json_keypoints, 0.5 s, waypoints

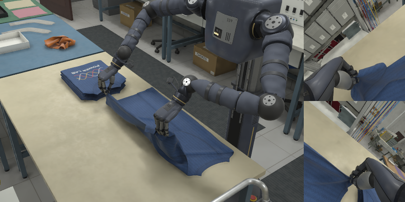R 514 -392 893, 9 0 -100, 100 -1 9, 0, tips 14 40 125, 21 52 126, 5 51 127, -12 47 121, -28 49 109. L 521 105 957, 9 0 -100, -100 0 -9, 0, tips 15 -38 125, 22 -51 126, 2 -47 124, -13 -47 122, -28 -49 109. Base. Camera 1155 974 1783, -47 -70 -54, -83 56 0
{"right": {"points": [503.7, -391.3, 1012.1, 504.2, -391.6, 891.7, 524.2, -391.7, 893.5], "thumb": [13.6, 39.6, 124.9], "index": [21.1, 52.4, 126.1], "middle": [4.6, 50.7, 126.6], "ring": [-12.4, 47.2, 121.4], "little": [-27.9, 49.0, 109.4]}, "left": {"points": [511.0, 105.0, 1076.9, 511.5, 104.9, 956.5, 531.4, 104.9, 958.3], "thumb": [15.4, -38.3, 124.5], "index": [21.9, -51.1, 125.9], "middle": [2.4, -47.1, 123.6], "ring": [-12.6, -46.6, 121.7], "little": [-27.9, -48.7, 109.2]}, "base": [0.0, 0.0, 0.000]}

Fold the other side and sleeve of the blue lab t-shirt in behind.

{"right": {"points": [522.2, -390.1, 1000.5, 520.0, -390.2, 880.1, 540.0, -390.2, 881.4], "thumb": [21.0, 82.7, 99.4], "index": [19.0, 28.4, 114.0], "middle": [5.1, 35.8, 118.1], "ring": [-12.4, 47.3, 121.4], "little": [-27.8, 49.5, 109.3]}, "left": {"points": [549.1, 101.8, 1050.5, 546.7, 102.0, 930.1, 566.7, 102.0, 931.4], "thumb": [20.7, -79.1, 101.1], "index": [17.8, -24.7, 112.7], "middle": [4.7, -39.0, 118.8]}}
